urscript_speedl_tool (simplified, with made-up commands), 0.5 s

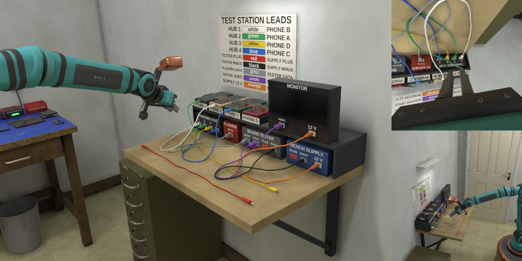R -113 375 1351, 40 62 68, -86 0 51, 17. Camera 535, -2 33 94, 100 7 0

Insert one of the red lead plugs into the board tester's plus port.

speedl(in_tool([0.043, 0.052, -0.011, -0.55, -0.05, -0.40]), a=5)
rq_move(216)
